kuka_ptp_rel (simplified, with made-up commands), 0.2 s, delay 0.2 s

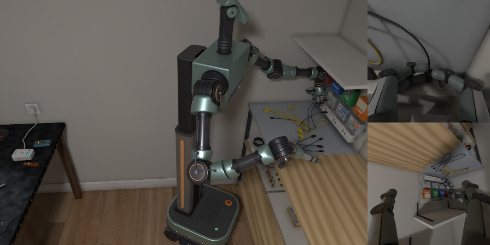R joints 11 40 121 85 -81 -127, 476 -177 286, 30 76 -58, -93 36 0, 126, tips 0 -75 146, 12 74 147, -12 74 147. L joints 34 44 41 35 -76 -91, 516 659 45, 14 9 -99, -50 86 0, 7, tips 0 14 129, 12 -8 130, -12 -13 131. Torso joints 799. Base. Camera 431 -1172 1096, -36 71 -60, 90 45 0

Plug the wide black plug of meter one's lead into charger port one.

R: PTP_REL {A1 -0.29, A2 0.55, A3 0.30, A4 0.35, A5 0.50, A6 0.07}
L: PTP_REL {A1 -0.63, A2 0.24, A3 0.89, A4 0.43, A5 -0.22, A6 0.34}
L: GRIP(25.7)
L: SET_thumb({thumb_x 0.0, thumb_y 1.1, thumb_z 0.7})
L: SET_index({index_x 0.0, index_y -4.0, index_z 0.2})
L: SET_middle({middle_x 0.0, middle_y -1.2, middle_z -0.2})
